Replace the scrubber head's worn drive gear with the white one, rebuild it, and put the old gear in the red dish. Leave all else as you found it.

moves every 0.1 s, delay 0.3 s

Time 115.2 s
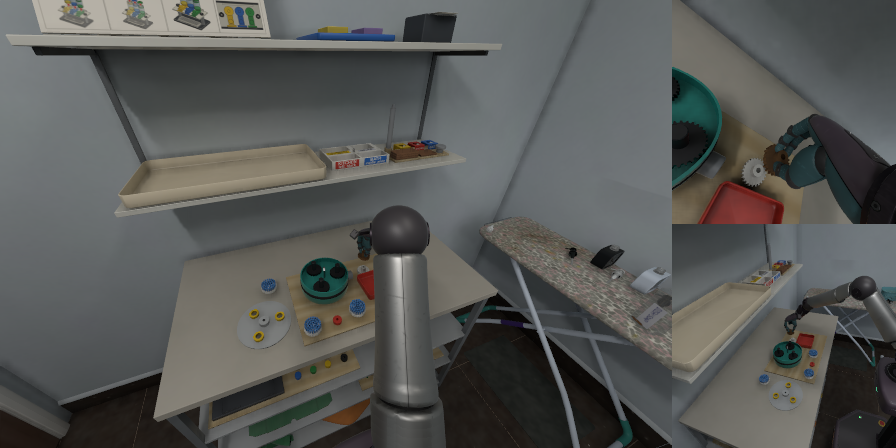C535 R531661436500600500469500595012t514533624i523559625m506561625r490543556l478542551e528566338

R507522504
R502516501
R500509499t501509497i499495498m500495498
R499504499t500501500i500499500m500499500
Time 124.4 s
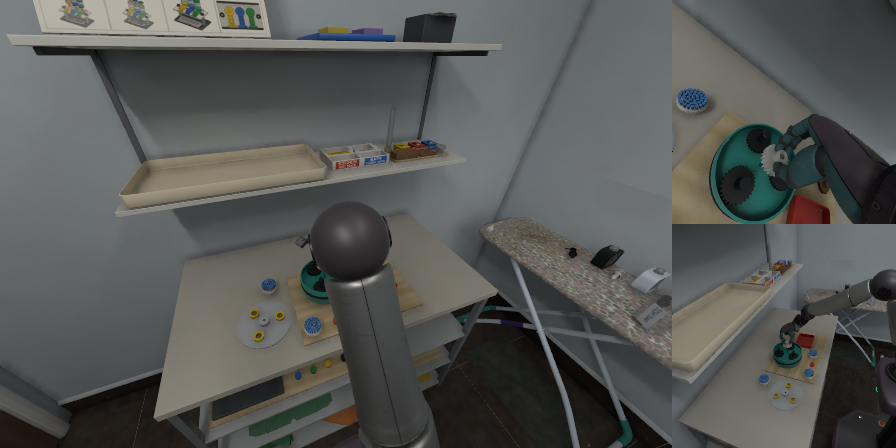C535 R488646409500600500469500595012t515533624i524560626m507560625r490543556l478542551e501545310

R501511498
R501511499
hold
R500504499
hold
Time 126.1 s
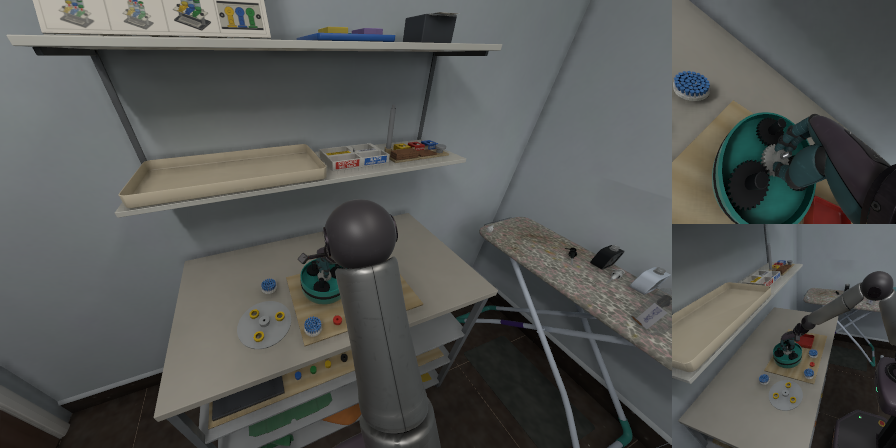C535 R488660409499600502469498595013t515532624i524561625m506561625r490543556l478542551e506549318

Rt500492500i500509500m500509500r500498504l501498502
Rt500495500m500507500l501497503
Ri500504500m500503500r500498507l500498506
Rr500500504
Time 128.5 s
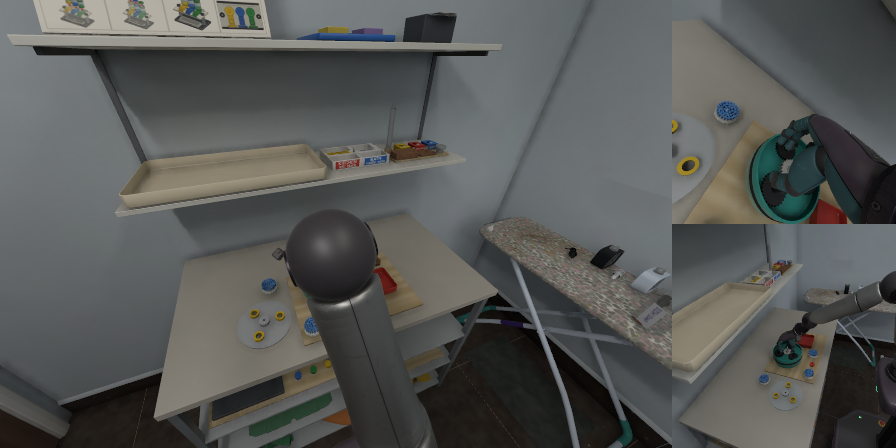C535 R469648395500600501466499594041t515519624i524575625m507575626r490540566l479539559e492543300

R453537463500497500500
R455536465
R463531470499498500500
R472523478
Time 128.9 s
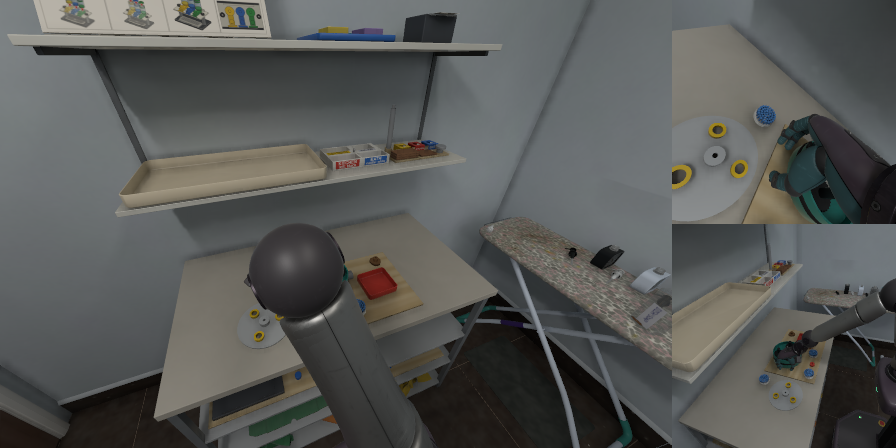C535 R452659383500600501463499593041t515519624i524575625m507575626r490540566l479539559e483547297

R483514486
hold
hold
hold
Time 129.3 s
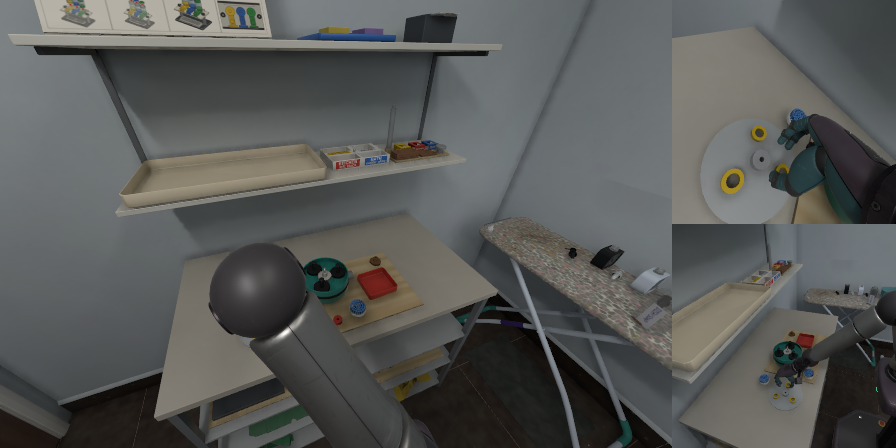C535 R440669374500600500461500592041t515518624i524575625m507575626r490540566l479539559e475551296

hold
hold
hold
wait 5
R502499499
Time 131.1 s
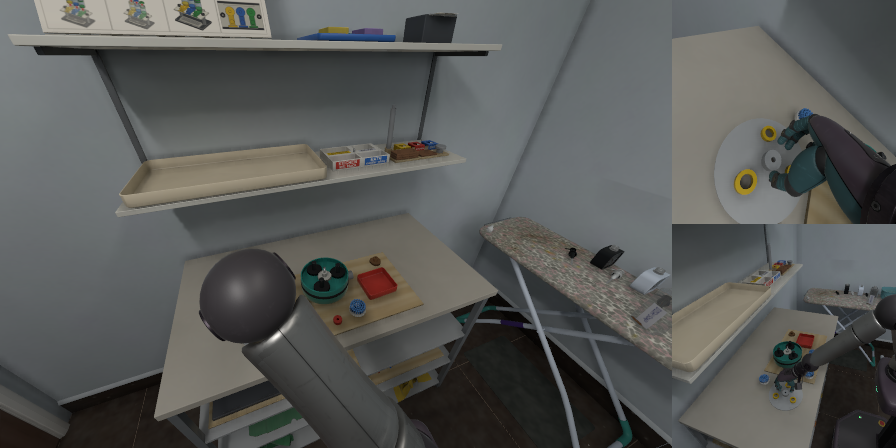C535 R439673373500600500462500593041t515518624i524575625m507575626r490540566l479539559e472553296

hold
hold
hold
Rt500506500i500494500m500493500
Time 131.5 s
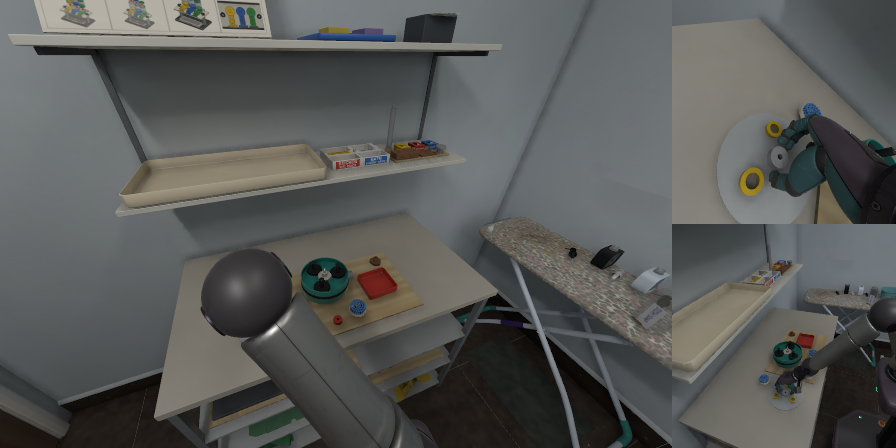C535 R439677372500600500463500593041t515518624i524575625m507575626r490540566l479539559e472555299

R502500500t500512500i500488500m500487500
Rt500512500i500488500
Rt500502500i499494500m500500499
Rt501509497i499496498m499495497r500500499l500500499
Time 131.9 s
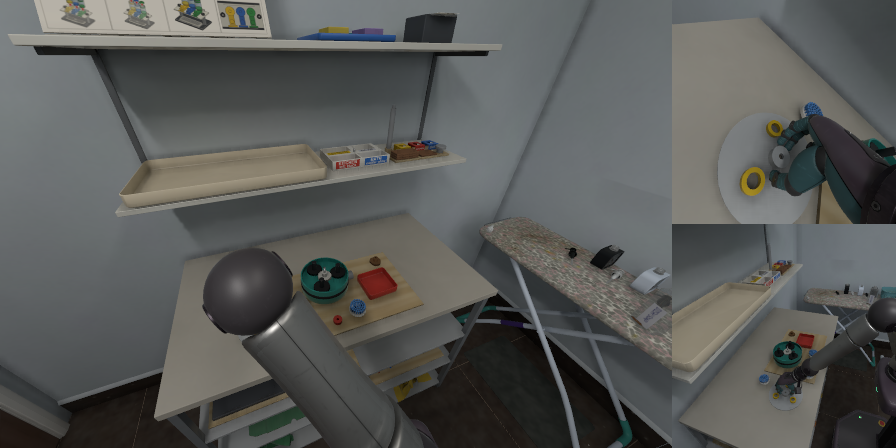C535 R439678373500600500463500593030t515524624i524569626m507569626r490540566l479539559e472555300

Rt502519494i498492497m499490495r500500497l501500498
R501500499t503527491i498488496m499486495l501500497
Rm500487495r500500497
Ri498487496r500500497l501500497
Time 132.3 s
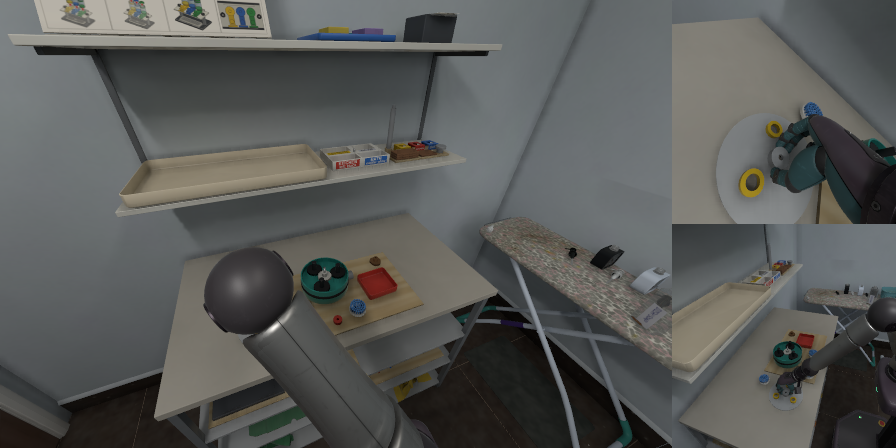C535 R439678373500600500463500593027t515525624i524567625m506567625r490540565l479539558e472555300

Rm500489496r500500497
Rt502518495i498490497m499492497r500500497l500501498
Ri498491498m499492498r500500497l500500498
Rl500500498
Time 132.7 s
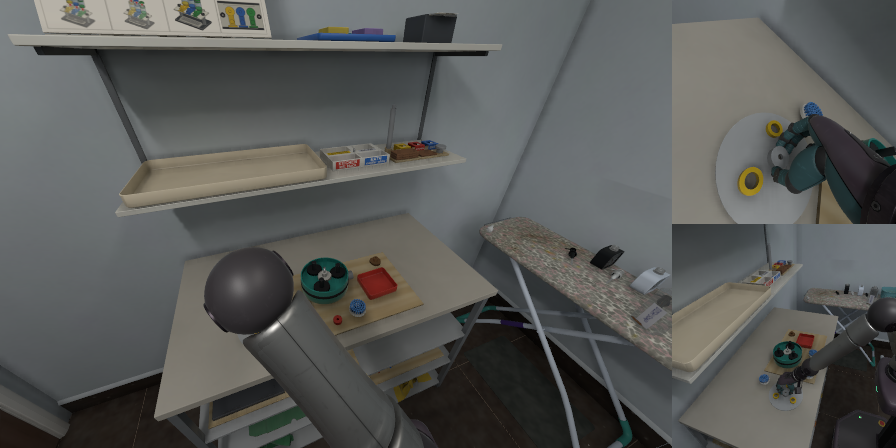C535 R439678373500600500463500593025t514526624i524567625m507565625r490540561l479539555e472555300

R502494500t503518495r500501498l500501498
R503485500t503520495i499489497m500491497
R508470505500501500500t503518495i499490497m500492497
R516454511t502517495r499501499l500501499
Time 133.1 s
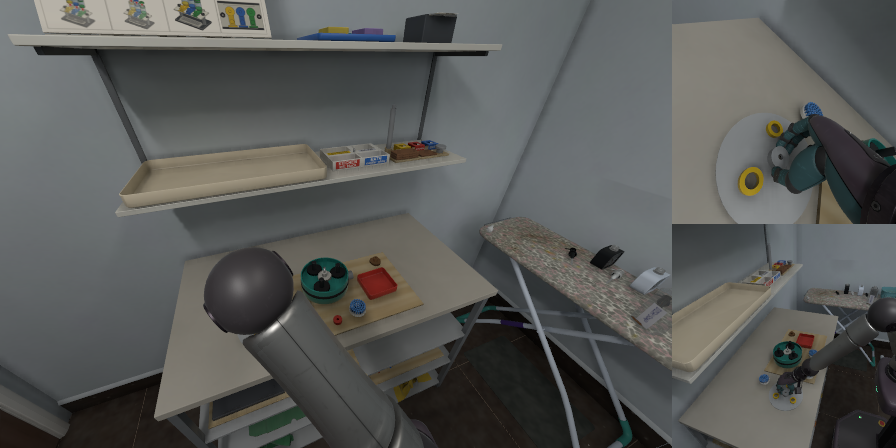C535 R439677373500600500463500593025t514526624i524567626m506566625r491540558l479540552e472555300

R526443519t501517495
R533440524500502500500t501519495i498488497m500491497r499501499l500501499e523479482
R540444529t501522493i498487496m500490496r500502499e525482491
R546453533500502500500t501524492i498486496m500489496e526485501
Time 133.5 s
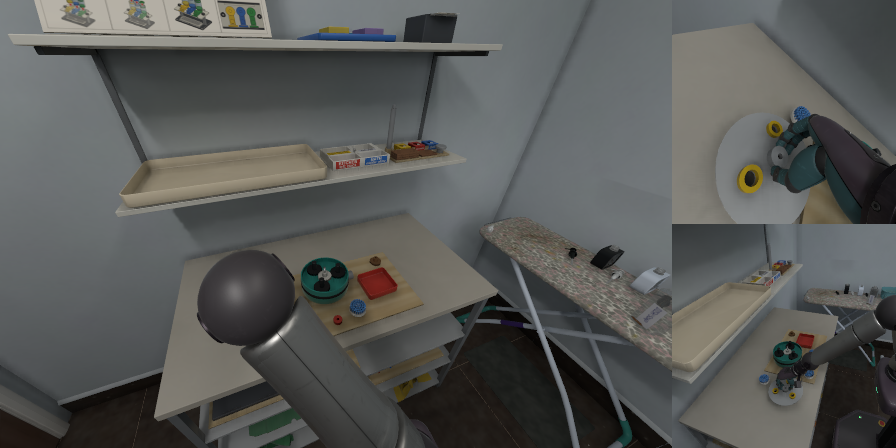C535 R443666375500600500464500593025t516526624i524567626m506565625r490541557l478541551e476550293

R552464538e528489514
R556476541500502500500
R559486543
R560493544500502500500
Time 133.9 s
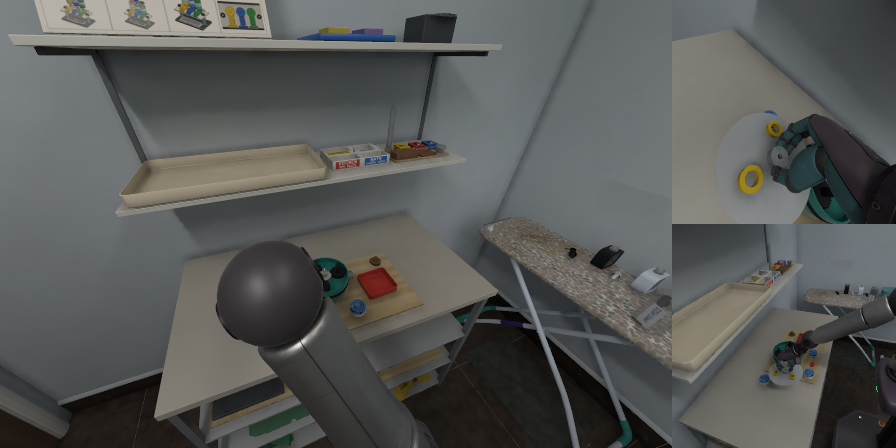C535 R456650386500600500466500594024t515527624i525567626m506565626r490543556l478542551e484545292

R559497543
R556499541
R547499534501501501500
R535500524
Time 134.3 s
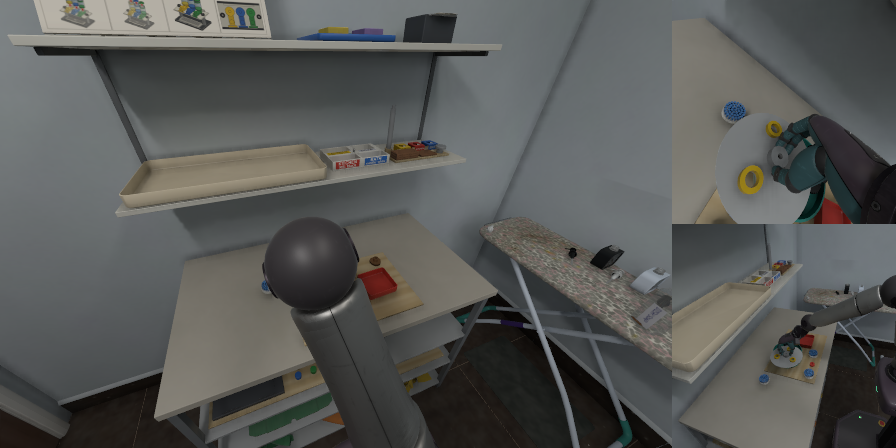C535 R475647399501600499468501595024t514527624i525567626m506565626r490543556l478542551e493544302

R522500514
hold
R504499502
hold
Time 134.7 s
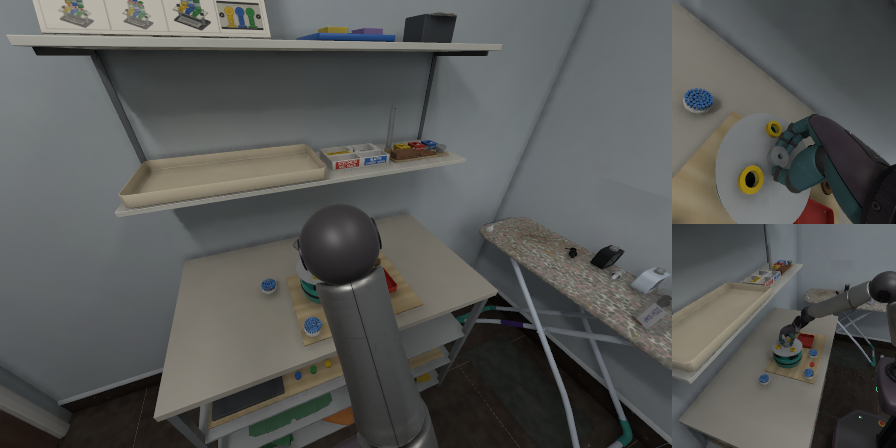C535 R488647409500600500468500595024t514527624i525567626m506565626r490543556l478542551e499546310

hold
hold
hold
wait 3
R501502498503498499500
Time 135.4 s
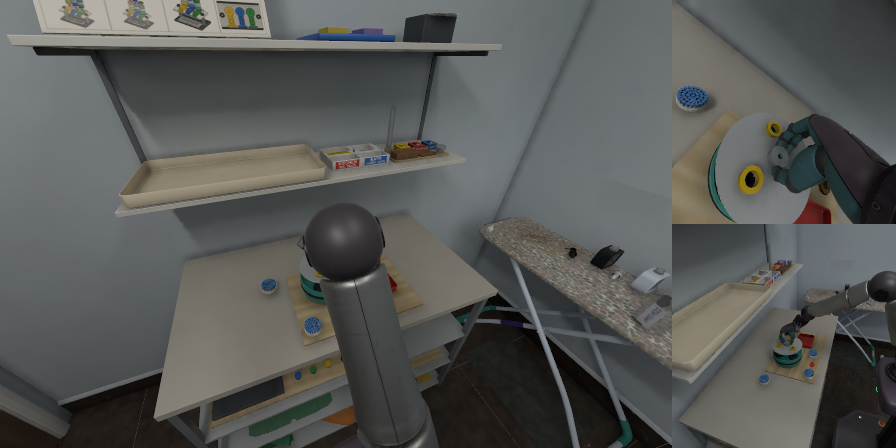C535 R488647409500600500468500595024t514527624i525567626m506565626r490543556l478542551e500546311

R501505497506496498500t503523492i497485495
R501507497506496498500
R501508498505497498500
R501509499
R501511499
hold
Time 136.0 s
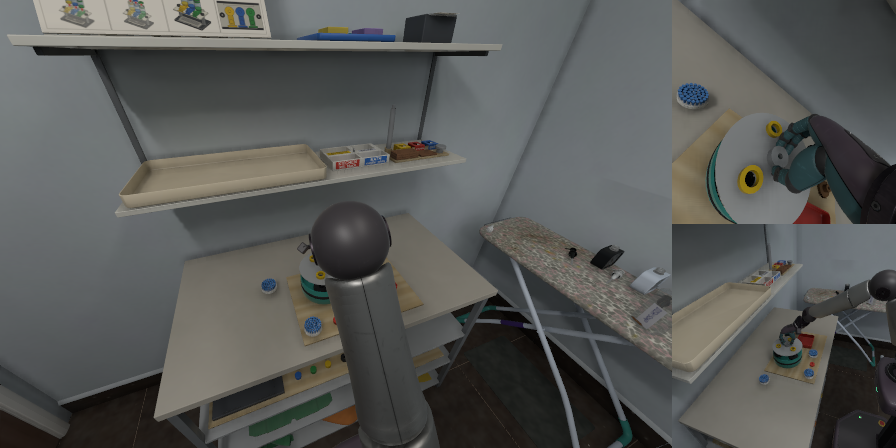C535 R488649409502600505465496594024t515527624i524567625m506565626r490543556l478542551e503545311

R501504499
R501500499500500501500e497501501
Re497501500
R501499499
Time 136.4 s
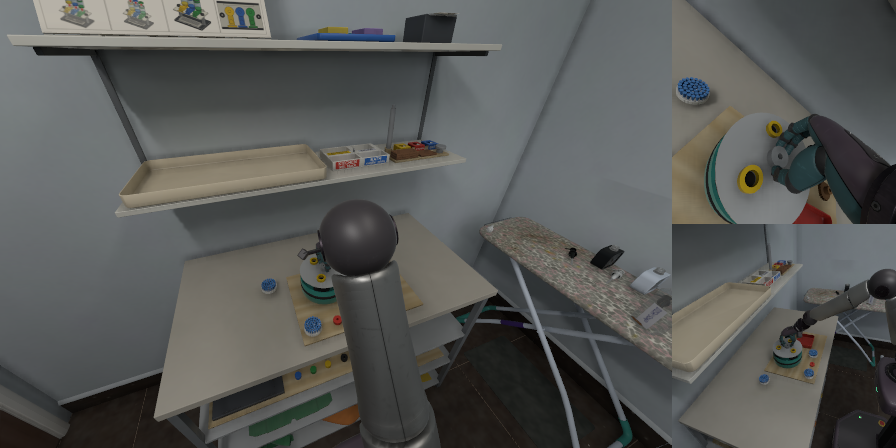C535 R488652409502600507464494593024t515527624i524567625m506565626r490543556l478542551e504546313

hold
hold
R501507499
R501513499
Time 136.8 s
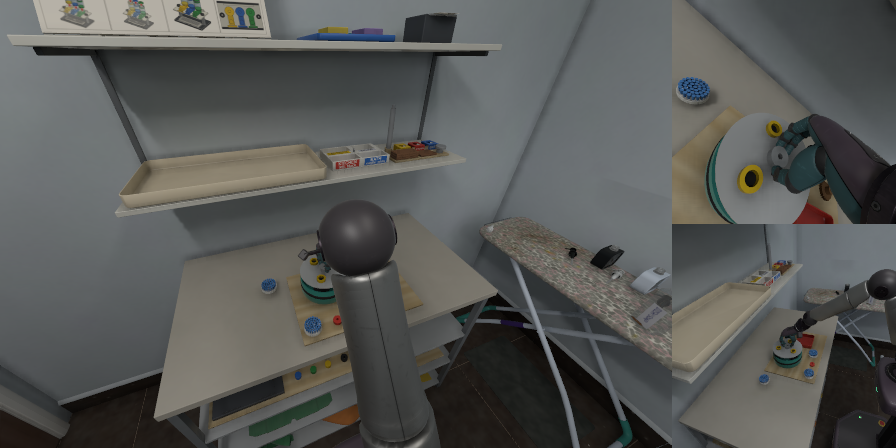C535 R488652409502600507464494593024t515527624i524567625m506565625r490543556l478542551e504546313

R501516499
R501513500t501518495i498489497m500492497
Rt500506499i499496499m500497499
R501503499t500499500i500501500m500501500
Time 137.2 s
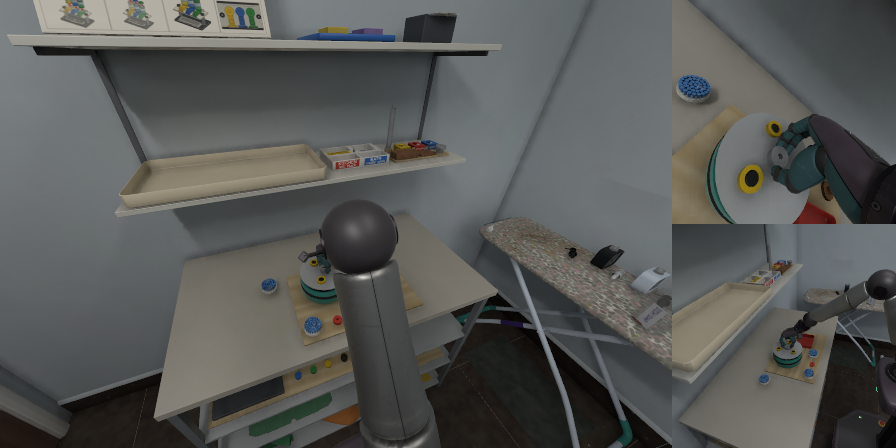C535 R488655409502600507464494593024t515527624i524567625m506565625r490543556l478542551e505547315

Rt500497500i500503500m500503500
Rt500496500i500505500m500505500
R500500499t500493500i500508500m500510500r500498504l500499504
Rt500495500i500505500r500499504l500499503
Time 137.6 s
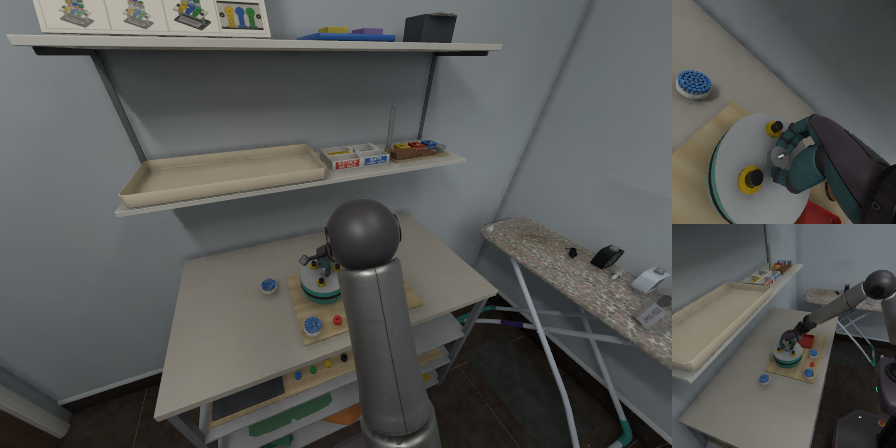C535 R488657409502600507464494593028t515524624i524569626m506567626r490543556l478542551e506548316

Rm500504500r500498507l501498506
Rl500499503
Rr500499505l500500503
Rr500500502l500500502
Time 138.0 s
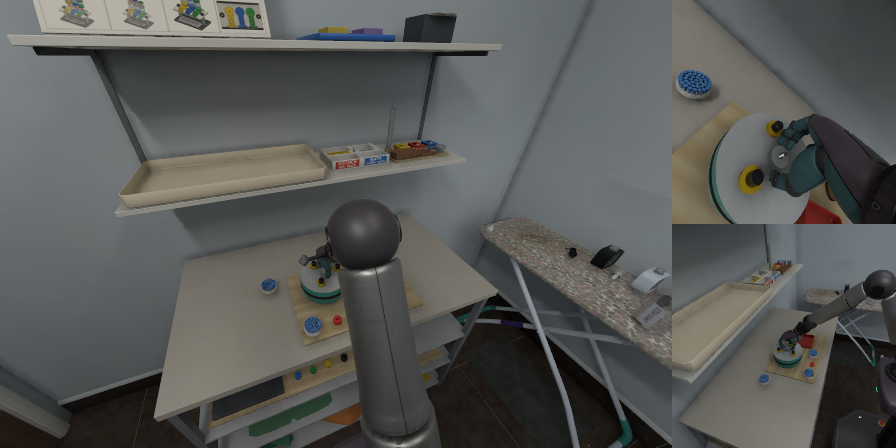C535 R488657409502600507464494593042t515519624i524575626m506576626r490541561l478540555e506548316

Rr500500502
hold
Rl501500501
hold
R501495499
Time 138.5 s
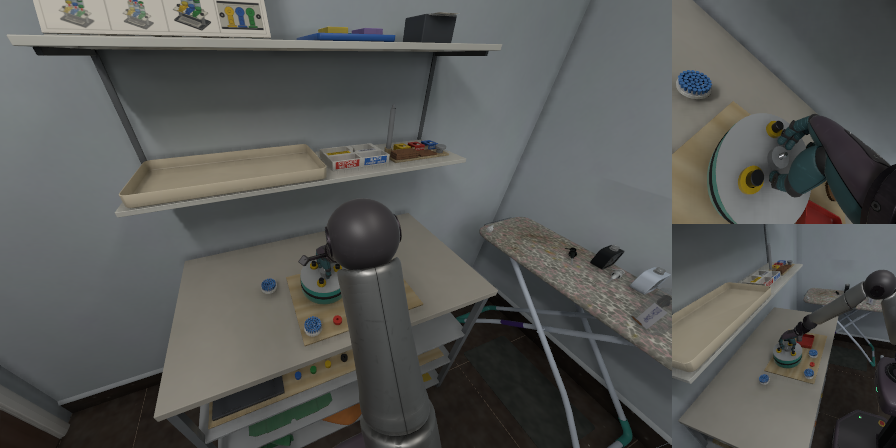C535 R488657409502600507464494593042t515518624i524575626m506575626r490540566l479540559e506548316

R501486499
R502473497500499500500
R502461494500497500500
R506461485499492499500t501503500i499498499m500498499
R509472472499485499500t501511499i499494499m500494498r500500498l500500499
R514489458498477499500t501504500i500497500m500497499r499500500l500499500
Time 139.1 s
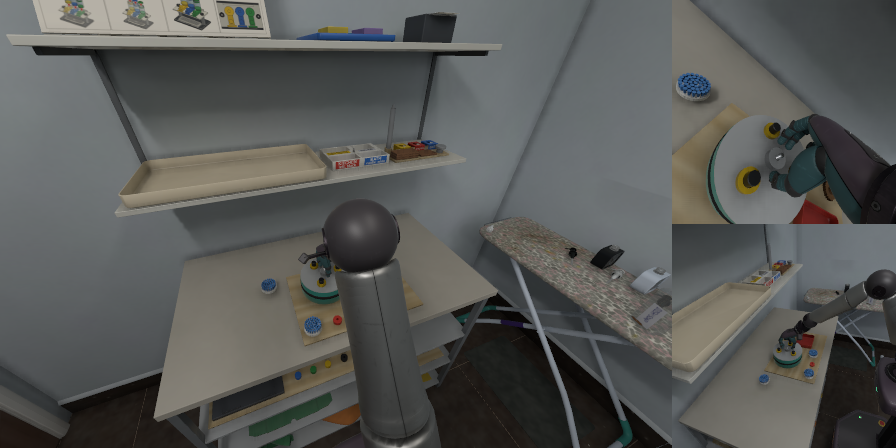C535 R488653409502600507464494593042t515518624i524575626m506575626r490540566l479540559e504545312

R518502447497471499500t501512498i500494499m500494499r500500498l500500499
R519512442497467499500t499496501i500502501m501502501r500500501l500500501e532490486
R519519440497465500500t499495501e525494492
R517529444497464500500
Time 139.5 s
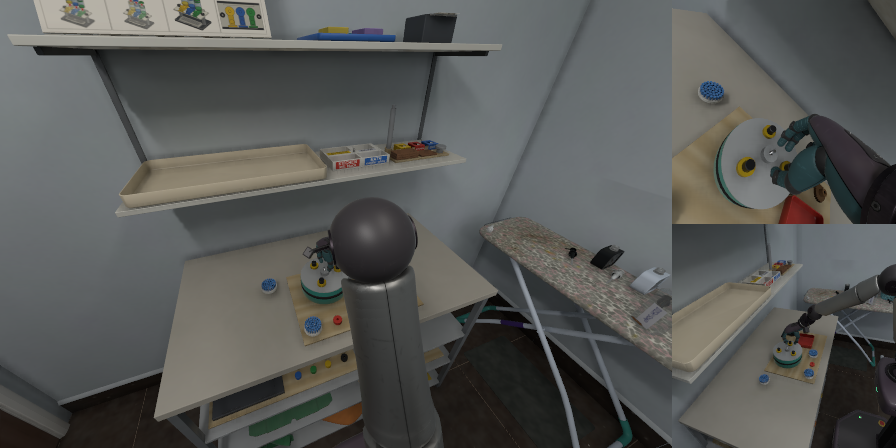C535 R491645400502600506448496586031t516525624i523571625m506571624r490540565l479539559e513540304

R515540453497464500500
R511547465497466500500
R508549475497470501500
R505541484498476501500
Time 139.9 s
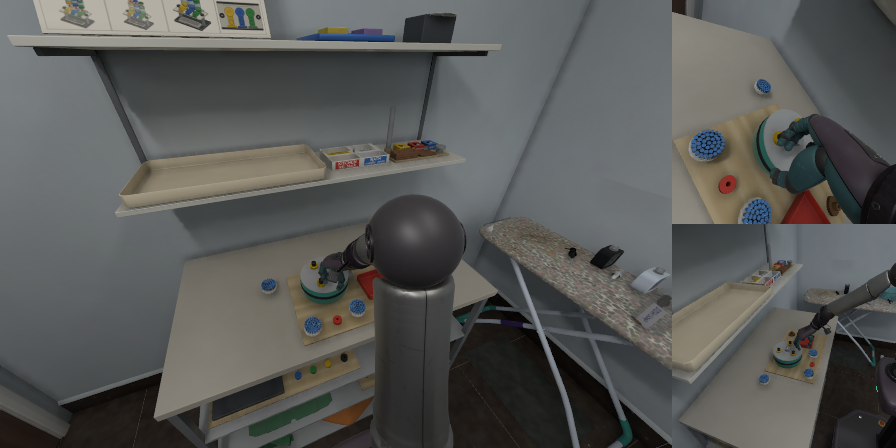C535 R496651381501600503420499560036t515522624i523573626m507573625r490540566l479539559e520539304

R503530489498483501500
R502518493499489500500
hold
hold
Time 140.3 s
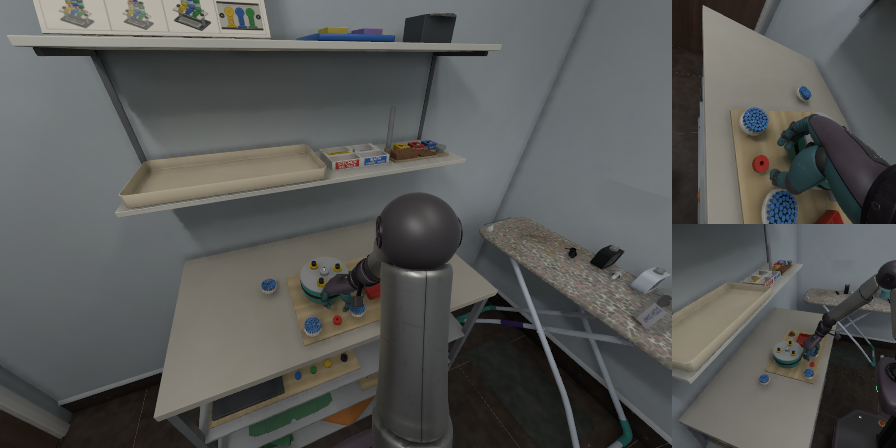C535 R499666373500600501405500531036t515521624i523573626m507573625r490540566l479539559e523545315

hold
hold
hold
hold
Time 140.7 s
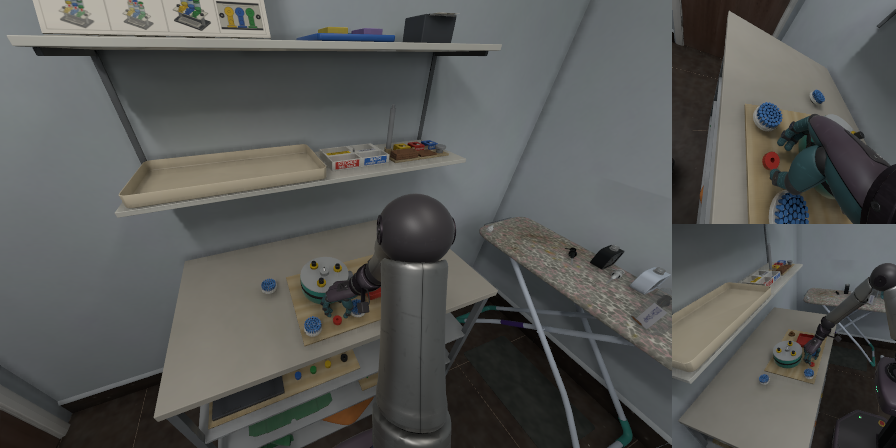C535 R499669372500600500403500524036t515521624i523573626m507573625r490540566l479539559e524547317

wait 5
R500500499
hold
hold
R500507499
R501513499
R501518499
R501518499
R501514499
R501510499
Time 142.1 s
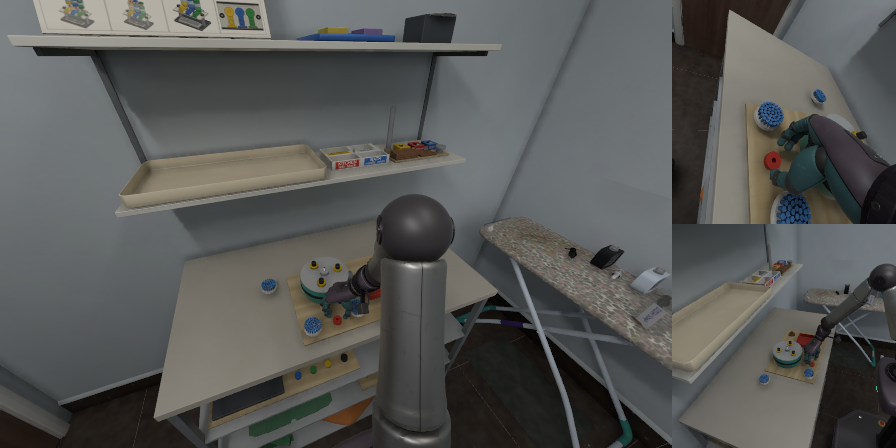C535 R499672372500600500403501524036t515521624i523573626m507573625r490540566l479539559e524548320

hold
hold
hold
Rt500506500i500493500m500494500
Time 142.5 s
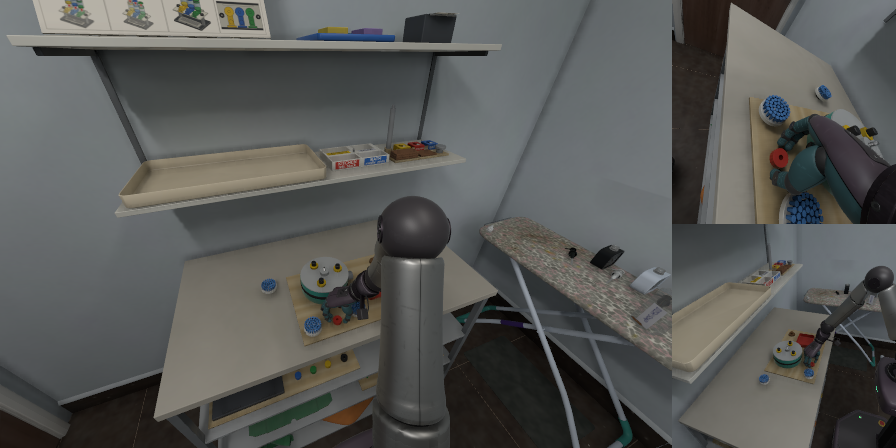C535 R499677372500600500403501524036t515521624i523573626m507573625r490540566l479539559e525550323

Rm500489500
Rt500506500i500493499
Rt500505500i500493499
Rt501505499i500497499m499499499
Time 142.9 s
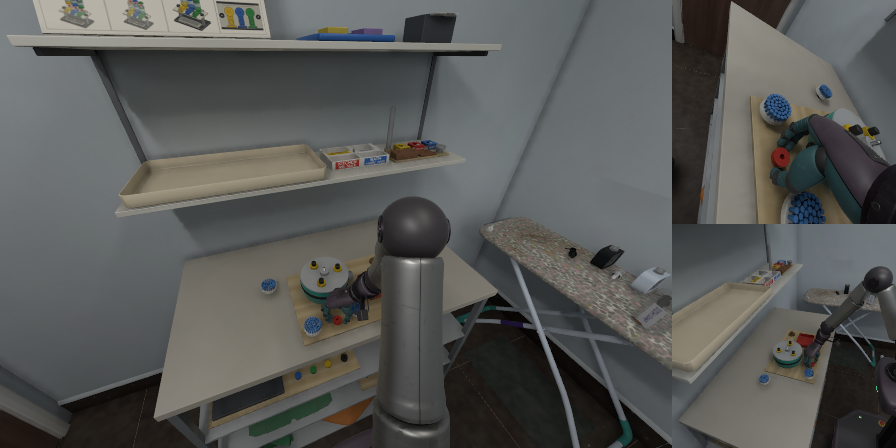C535 R499677372500600500403500524027t515525625i523568626m507567625r490540566l479539559e525550323

Rt501514496i499494498m499495497r500500498l500500498
Rt502521493i499491497m499492496r500500497
Ri499490497r500500497l501500497
Ri499488497m500491497r500500497
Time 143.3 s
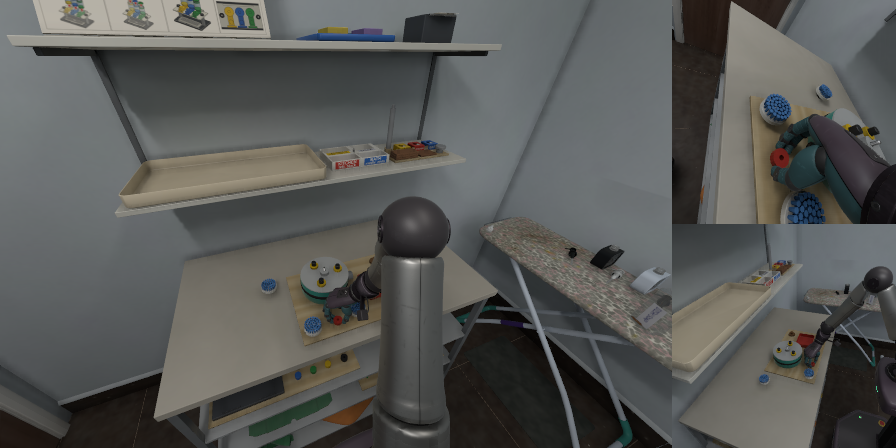C535 R499677372501600500403501524022t515528624i524565625m506564625r490540566l479539559e525550323

Rr500500497l501501498
Rr500500497l501501498
Rr500500497l500500498
Rl500500498
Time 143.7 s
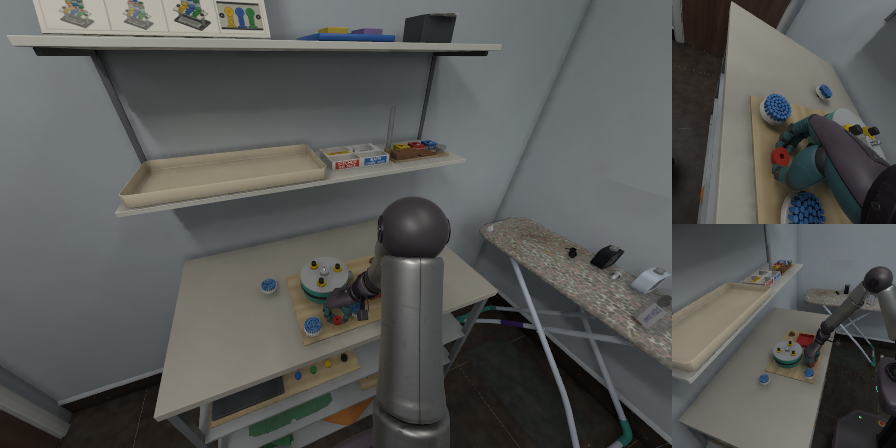C535 R499677372500600500403501524020t515529624i525565625m506563625r490540562l479540556e525550323

Rr500501497l500500498
hold
R500494499l500501498
R500485499
R500469500500499500500r500501499
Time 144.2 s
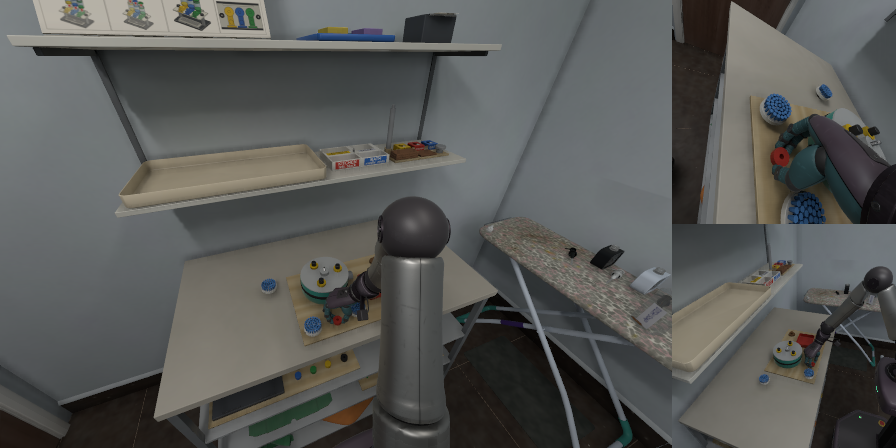C535 R499677372500600500403500524020t515529624i525564625m506563625r490541558l479540553e525550323

R500451501500496500500
R498441508500488501500
R495441518500478501500r499501499l500501500e490492487
R490451532500468500500t503521493i497487496m500491496
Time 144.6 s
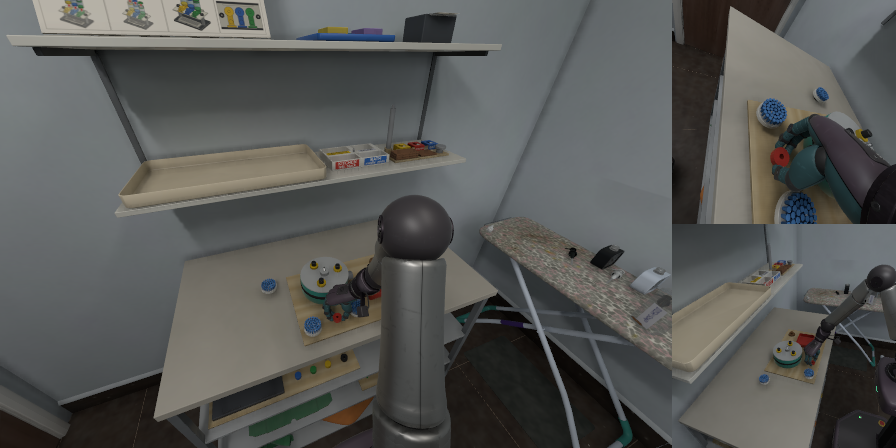C535 R499669372500600500403500523020t515529624i525564625m506563625r490542557l478541551e524547317

R486462547500461499500t504524491i497486495m499489495r499501499
R482474558499457499500t504527490i497484494m499488495
R480485564499457500500r500501500
R480492562500459500500
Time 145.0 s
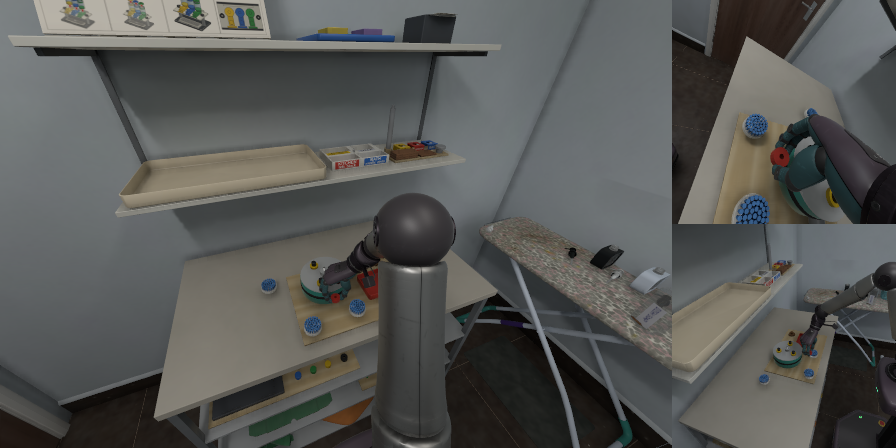C535 R496652381500600501400500494020t515529624i524564625m506563625r490542556l478542551e521546318

R482496556500465501500
R487498543501472500500
R491500529500481500500
R495501517501488500500
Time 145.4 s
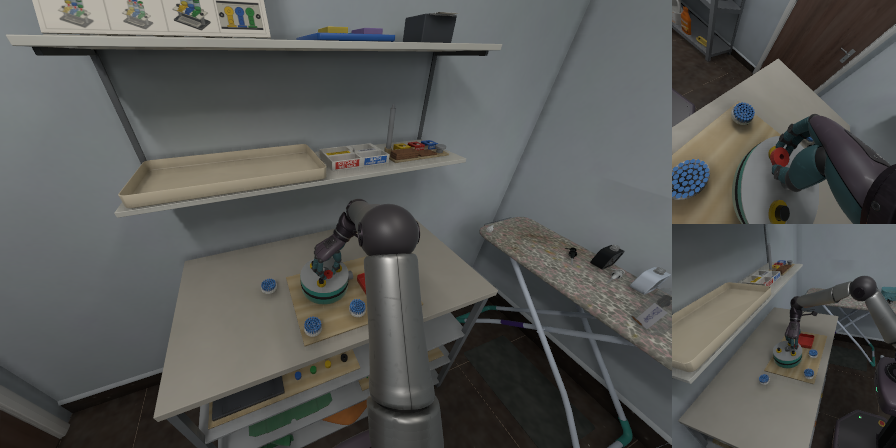C535 R490648401500600500414500449019t515529624i524564625m506562625r490543556l478542551e518564337

Rt503520494i498488496m500493497
Rt503519494
hold
hold
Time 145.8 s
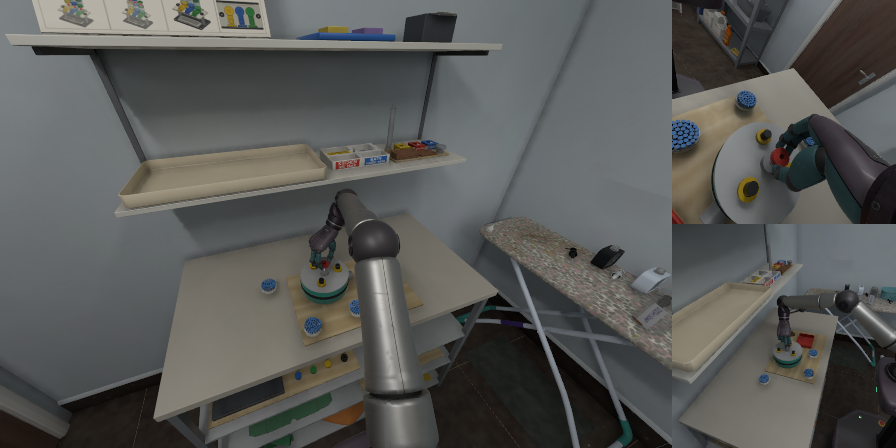C535 R488649409500600500424500435019t515529624i524564625m506562625r490543556l478542551e516576345

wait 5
R500503499
R499508499
R499512499
R500513499
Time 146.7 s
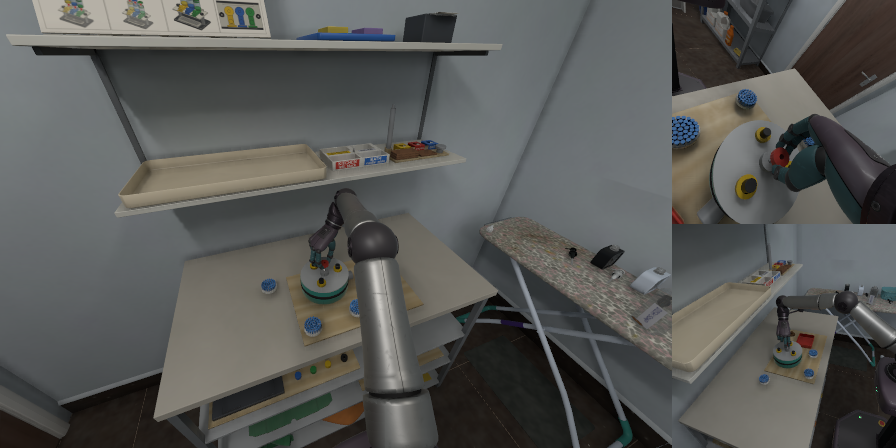C535 R488649409500600500424500435020t515528624i524564625m506562625r490543556l478542551e516577345

R500510499
hold
Rt501519494m500494498
R501500499t501520494i498487496m500493498
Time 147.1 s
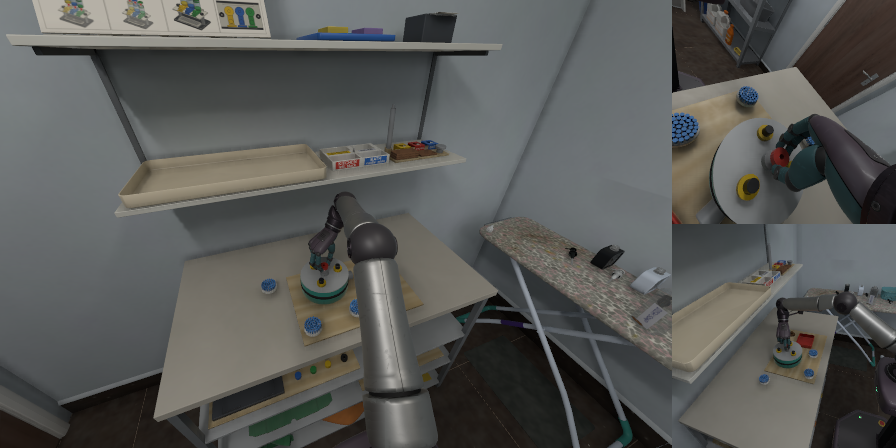C535 R487653409500600500424500435020t515529624i524564625m506562625r490543556l478542551e516578346

Rt501519494i498488496
Rt502522493i498487496m500492497
Rt502524491i498485495m500491496
Rt502527490i498484494m500489495
R501500499500513500500t502525491i498485495m500490496
R501500499500537500500m500491496e506469482
R501500499500560500500t502524492
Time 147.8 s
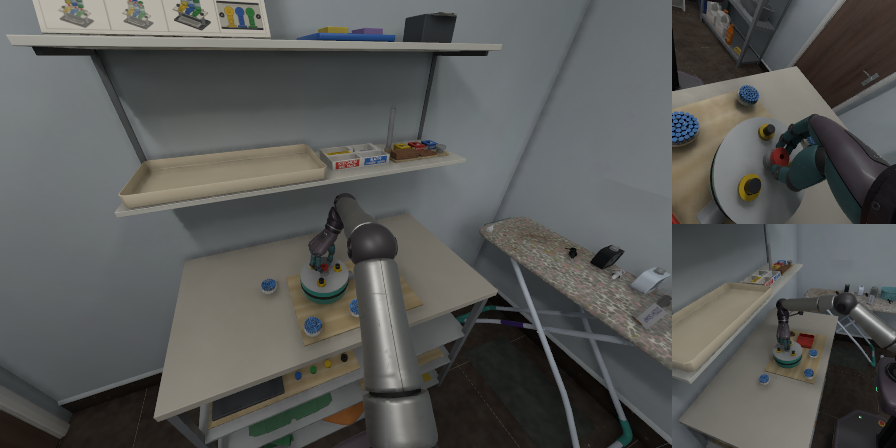C535 R487653409500600500424500435019t515529624i524564625m506562625r490543556l478542551e516578346

R501500498500574500500t503523493i498486496m499492497
R501500498500579500500t503520494i498488496m499493498
R501500498500580500500t504522493m499492497e487450449
R501500498501581500500t506523492i497488496
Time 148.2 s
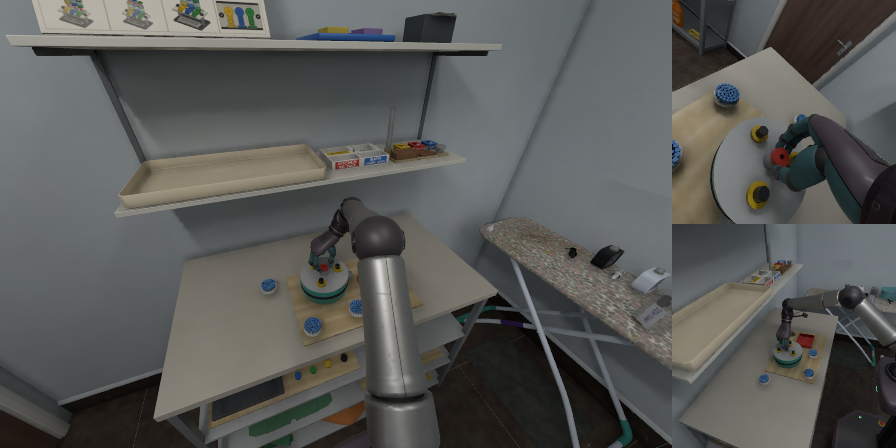C535 R487653409500600500402500481019t513528624i524563625m507563625r490543556l478542551e518566338

R501501498501581500500
R501501498501575499500
R501501498501566500500
R500501498501556499500
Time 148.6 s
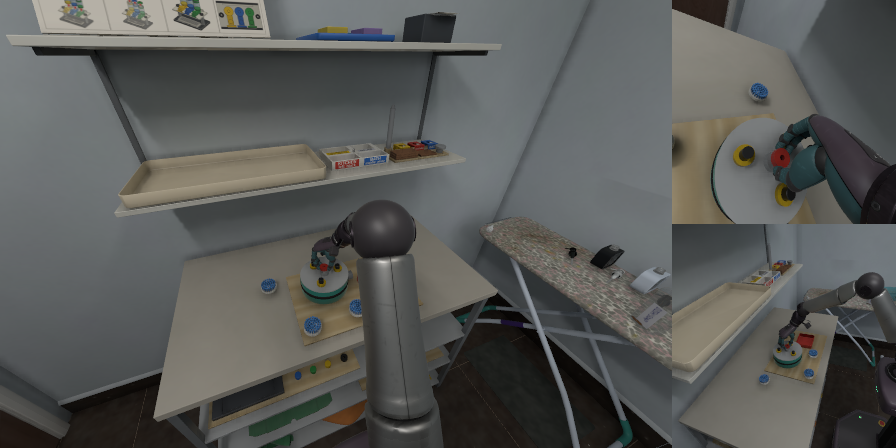C535 R487653409500600499432501573019t513528624i523563625m506563625r490543556l478542551e512551322

R500502498501552500500e411519470
R499502498500551499500t505521493
R499501499500551499500
R498500499500553498500
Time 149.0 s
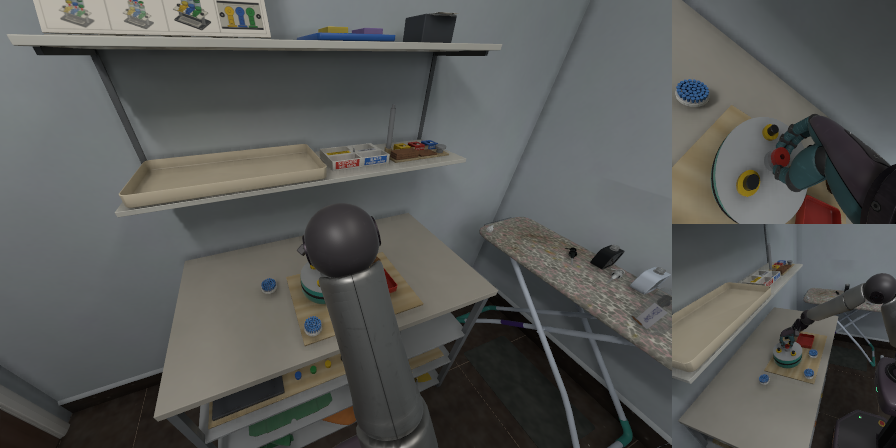C535 R488653409499600499483501599019t514529624i523564625m506563625r490543556l478542551e492549312

R498500499500558498500
R498500500500562498500
R498500500500568498500
R498500500500574498500e476583529
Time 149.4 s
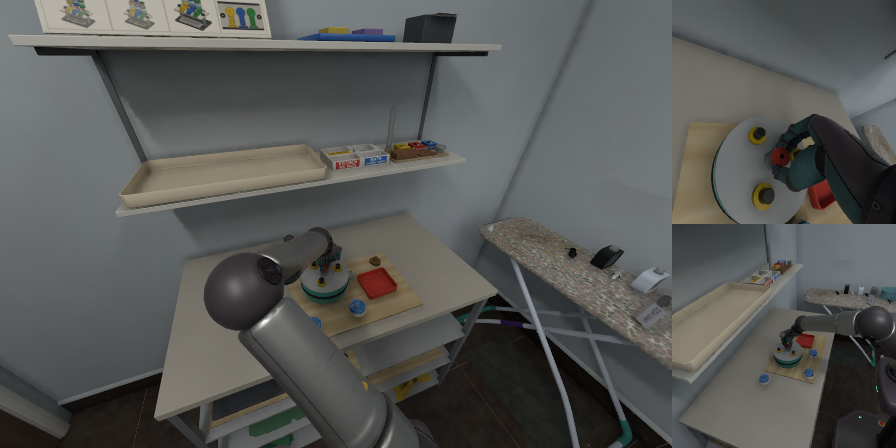C535 R488653409498600499541501591020t515529624i523564625m506563625r490543556l478542551e460569304

R498500500499578498500
R499501500499579498500t505519494i499489496m500493497
R499501499499562498500t503508498i499495499m500497499
R500500499499537498500t501499500i500501500m500500499
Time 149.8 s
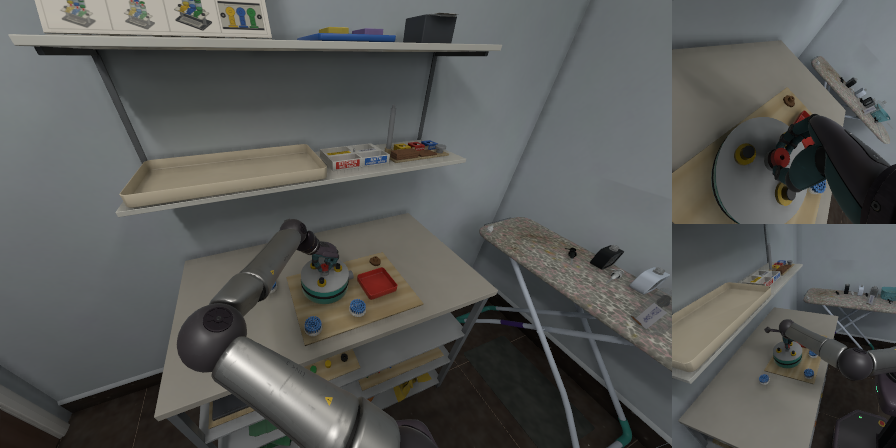C535 R488653410498600501594501535020t513529624i523564625m506563625r490543556l478542551e449595310

R499500499499498499500t502497500i500503500m500502500e499503500
R499500499499462500500t502495500i500505500m500504500e481491468
R499500498499437500500t503493500i500508500m500508500r500498503l501498502
R500499497499425500500m500508500r500499503l500499503
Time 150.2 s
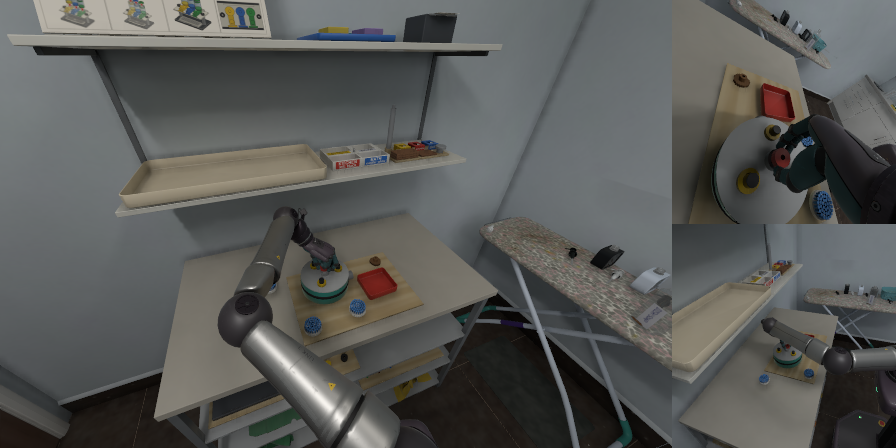C535 R488653409500600501599500485024t512526624i523565625m506565625r490543556l478542551e454602321

R501499497500423499500t501497500r500498506l501498505e498442454
R502499497501426498500m500501500r500500504l500499504
R502500498501431498500t500501500r500500502
R501501498501437498500i501500500r500500502l500500502
